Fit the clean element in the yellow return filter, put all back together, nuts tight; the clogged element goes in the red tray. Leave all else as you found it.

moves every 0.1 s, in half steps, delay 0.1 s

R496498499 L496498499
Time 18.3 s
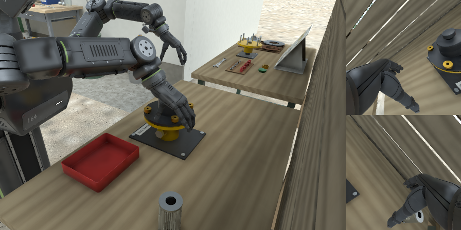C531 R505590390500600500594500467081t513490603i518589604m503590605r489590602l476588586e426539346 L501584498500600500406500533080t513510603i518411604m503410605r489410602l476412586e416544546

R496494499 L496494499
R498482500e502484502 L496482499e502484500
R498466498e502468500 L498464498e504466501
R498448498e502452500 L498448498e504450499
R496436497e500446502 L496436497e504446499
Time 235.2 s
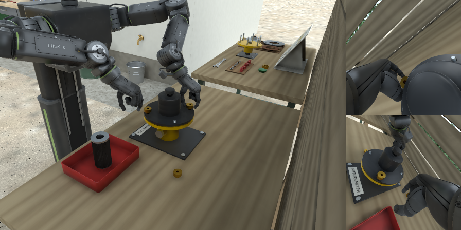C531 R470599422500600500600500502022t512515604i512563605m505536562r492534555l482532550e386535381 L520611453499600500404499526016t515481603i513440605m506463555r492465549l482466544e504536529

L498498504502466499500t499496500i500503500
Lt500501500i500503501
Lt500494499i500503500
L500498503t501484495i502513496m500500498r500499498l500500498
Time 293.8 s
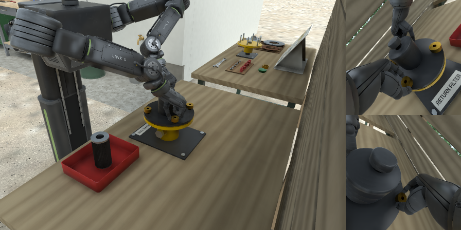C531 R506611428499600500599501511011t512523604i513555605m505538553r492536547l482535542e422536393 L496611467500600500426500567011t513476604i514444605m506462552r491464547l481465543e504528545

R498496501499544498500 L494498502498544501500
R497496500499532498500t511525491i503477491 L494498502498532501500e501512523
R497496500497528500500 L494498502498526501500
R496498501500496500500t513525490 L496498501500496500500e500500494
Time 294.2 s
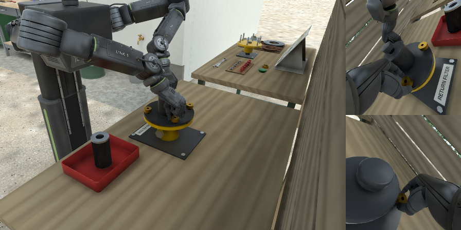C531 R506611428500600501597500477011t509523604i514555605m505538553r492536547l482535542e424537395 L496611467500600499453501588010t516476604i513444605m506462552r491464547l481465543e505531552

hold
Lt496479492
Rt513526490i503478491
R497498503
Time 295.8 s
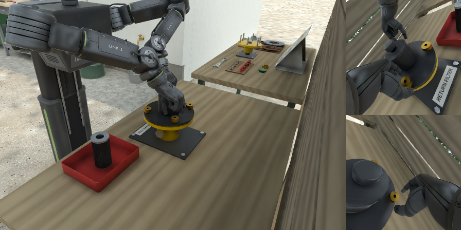C531 R504604425500600501599500487022t512515604i513563606m505537558r492534551l482534545e418534392 L495610468500600500438499579018t515482604i514439606m506462553r491464547l482465543e505532549

R456480427499458498500 L496498498500376500500t499501500m500500505r500501503l500501502e471458372
R462482438499464498500r500500502 L497498500502372499500m500500504l500500502e444426353
R471486454500472500500r500500501l500500501 L498498501503370497500t499500500r500500502l501501503e422412351
R483490475r500499501 L500496503502370496500e414426363
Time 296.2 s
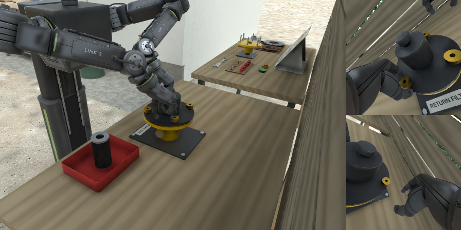C531 R497600412500600500599500510023t512515604i513563606m505537562r492535554l482533549e406533386 L495611467498600500403498523019t514483605i513439606m506464561r491466552l481466546e502527530

L501496504502374496500t499497500i499503500r500500503l501501503e421450386
R497498500r500499501 L500496503500400497500t500494500i500506500e438470419
L500496503500432497500e456482446
L500496503500464500500t500495500i500505500
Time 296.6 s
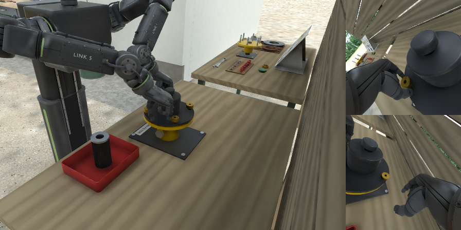C531 R495599409500600501598500517023t512515604i513563606m505537562r492534555l482533550e403534384 L495611467499600500412499453015t513480605i513441606m506464562r491466555l482467550e489517511

Lt501494498i501508498
Lt502483495i502517494m500500498r500500498l500500498
Lt503475490i504525489m500500497l501500498
L498498501t503475490r500500497
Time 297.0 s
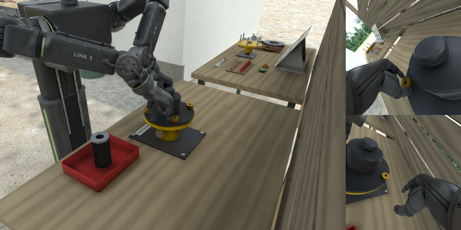C531 R495599409500600500598500517023t512515604i513563606m505537562r492533555l482533550e403534384 L495611467499600500420499440011t512478604i513444605m506464562r491466555l482467550e486516507

Lt504473490i504525490m500500497l501499498
Li501525489m500500497r500500498l501500498
Lr500500498l500500498
R500500503 Lt504475490m500500497r500500498l500500498
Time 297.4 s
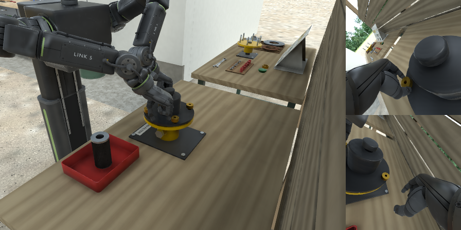C531 R495599409500600500598500517023t512515604i513563606m505537562r492533555l482533550e403534384 L495611467499600500420499440010t512477604i512445605m506464558r491466552l483467547e486516507

Lt504476491i503524490r500500498l500500498
hold
Lm500499498r500499498l500499498
Lt504477491i504523491
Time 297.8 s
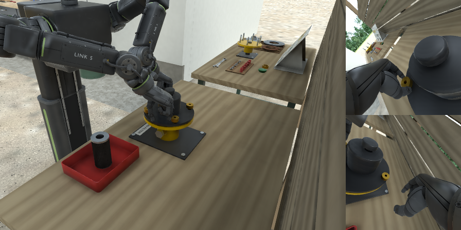C531 R495599409500600500598500517023t512515604i513563606m505537562r492533555l482533550e403534384 L495611467499600500420499440010t512477604i512445605m506464555r492466550l482467545e486516507

Lt504478492i504522492r500499498
Lt504479493i504521493m500499499l500499499
L500498503500512500500t504480493i503520493r500499499
L500498503499534498500e497488508
L500498503499554498500t503481494i502520493r500499499
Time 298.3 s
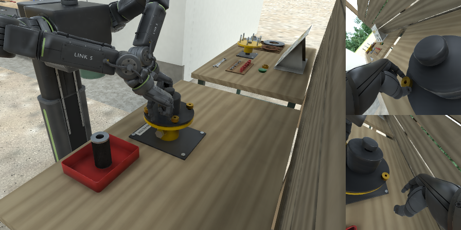C531 R495599409500600500598500517023t512515604i513563606m505537562r492533555l482533550e403534384 L495611467499600500419499441011t513477604i513444606m506462553r492465548l482465543e486515507

L500498503500566500500i504519493
R500498503 L500498503500570500500i503519493e521494540
L500498500500570500500e541514554
L500498500500570500500t496479493i504521492e555528566
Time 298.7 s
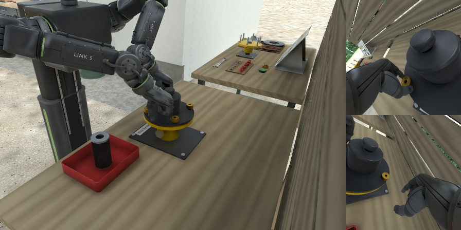C531 R495599409500600500598500517023t512515604i513563606m505537562r492533555l482533550e403534384 L495611468500600500406500467011t517477604i513444605m506462553r492464547l482465543e487513511

L501500502500490500500i504523491e495498491
Lt493479492
Li504521492
hold
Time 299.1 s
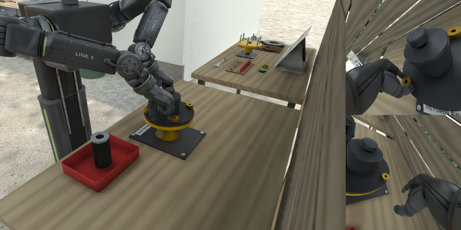C531 R495599409500600500598500517023t512515604i513563606m505537562r492533555l482533550e403534384 L495611468499600500402499482011t518477605i512445605m506462553r492464547l482465543e489513514

hold
R488490505t501497501i500503500 L500498503t497484495i503518494
R474484501500502500500t501492501i500508500 Lt498494499i500506499
R452470499500504500500t501489500i500512499 Lt499500500i500499500
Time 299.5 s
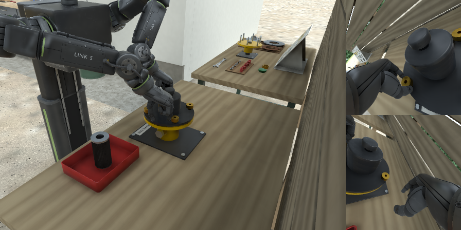C531 R495599409500600500598500517023t512514604i513564606m505537562r492533555l482533550e403534384 L495611468499600500403499478011t516477604i513444605m506462553r492464547l482465543e488513512

R432456498500506500500t500491500i500509500 L500496503t500501500i500498500
R414446495500508500500 L498486504500502500500t500501500i500498500
R404440496500508500500 L500472506500504500500t500502500i500498500
R402440497500508500500 L506456513500512500500t499505500i500495500m500500501r500501501l500500501
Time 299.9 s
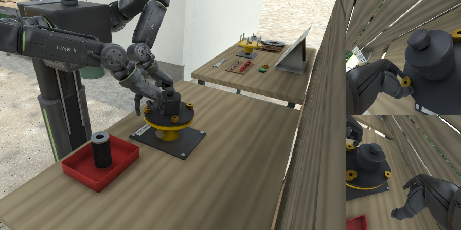C531 R485593408500600500599500514040t513504605i513575606m505537562r492533555l482533550e392532382 L495610467499600500402499478015t517479605i513442606m506462553r492464547l482465543e488512513

R411444498500508500500 L512448524500524500500t498502500i500498500m500501504r500502502l500501502e509472563
R431454499500506503500e429502500 L523448536500540500500t497506500i500494500m500502506r500501505l501501504
R450468501500504503500e453500504 L531452545498552501500t497510500i500490500m500501506r500501504l500501503
R473482502 L537458552498562501500t498514500i500486500m500500505e531494634
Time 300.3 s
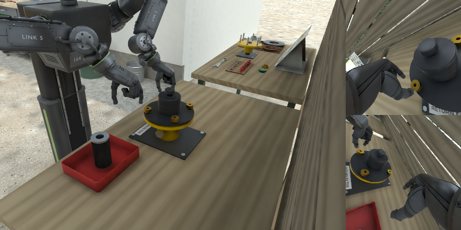C531 R470584407501600500600499509041t513503605i513575606m505537562r492533555l482533550e375533381 L497602470499600501400500490020t515483605i512438606m506463556r492466549l482466545e489508522

L539460554498566501500m500500504r500500502l501501502e539520656
L538462557499566498500r500500502l501501503e540544669
L538462557499566498500e530560672
L538462557499566498500r500500502e514572670
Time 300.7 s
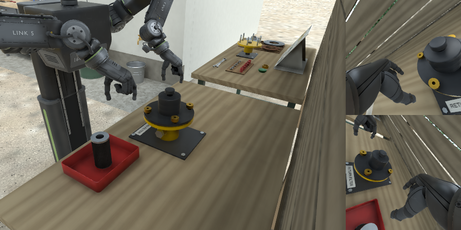C531 R466582406500600500600500509041t513503605i513575606m505537562r492533555l482533550e372533381 L504595479499600500404499528039t513496605i512425606m506464562r492466553l482467548e494509548

L538462557500568500500l500500501e501580660
L538462557500568500500r500500502e488586645
L540462555499568498500e479586626
R498498501 L539464554499566498500e477582602
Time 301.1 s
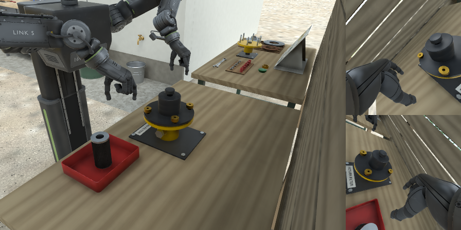C531 R466581407500600500600500509041t513503605i513575606m505537562r492533555l482533550e372533381 L510589488499600501422499563040t513497605i512424606m506464562r492466555l482468550e495521576

L536466551499560498500e477568578
L528472542499548498500
L519480528499536498500
L510488515
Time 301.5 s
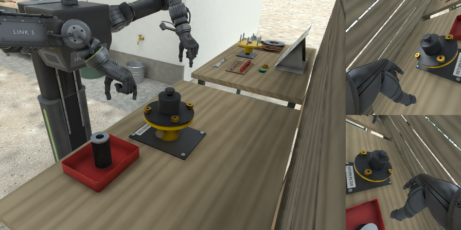C531 R466581407500600500600500509041t513503605i513575606m505537562r492533555l482533550e372533381 L517583497499600500449500586040t513497605i512424606m506464562r492466556l482468550e491534591

L502494506502510499500
hold
hold
hold
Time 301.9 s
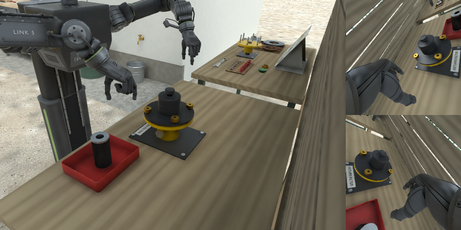C531 R466581407500600500600500509041t513503605i513575606m505537562r492533555l482533550e372533381 L518581499500600500457500590040t513497605i512424606m506464562r492466556l482468550e490535593

hold
hold
L497500503
L498500504
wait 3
